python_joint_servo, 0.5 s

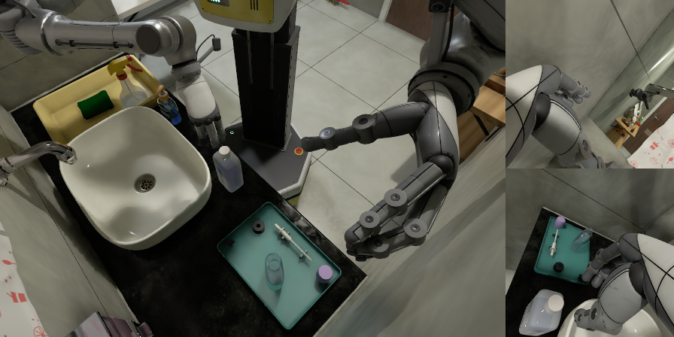R joints 76 35 -69 121 -127 74 -121, 449 65 266, 0 0 -100, 73 69 -1, 41, tips 14 22 134, 25 79 135, 7 79 135, -11 44 72. L joints 131 17 129 103 -44 -90 -37, 689 362 598, 58 -77 -26, -82 -56 -14, 104, tips 9 10 133, 25 -112 135, 7 -113 135, -11 -113 131. Torso joints 771. Base. Camera 844 350 856, -47 -22 -85, -36 93 -4
right.servo_j([1.330, 0.618, -1.207, 2.115, -2.223, 1.285, -2.105])
right.gripper.move(0.041)
right.move_thumb(0.014, 0.022, 0.134)
right.move_index(0.025, 0.079, 0.135)
right.move_middle(0.007, 0.079, 0.135)
right.move_ring(-0.011, 0.044, 0.072)
left.servo_j([2.280, 0.303, 2.249, 1.799, -0.767, -1.567, -0.653])
left.gripper.move(0.104)
left.move_thumb(0.009, 0.010, 0.133)
left.move_index(0.025, -0.112, 0.135)
left.move_middle(0.007, -0.113, 0.135)
left.move_ring(-0.011, -0.113, 0.131)
torso.move(0.771)
base.move(0.000, 0.000, 0.000)

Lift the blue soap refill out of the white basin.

right.servo_j([1.281, 0.572, -1.266, 2.085, -2.287, 1.200, -2.179])
right.gripper.move(0.040)
right.move_thumb(0.014, 0.023, 0.134)
right.move_index(0.025, 0.080, 0.135)
right.move_middle(0.006, 0.079, 0.135)
right.move_ring(-0.011, 0.043, 0.071)
left.servo_j([2.243, 0.286, 2.276, 1.783, -0.629, -1.545, -0.560])
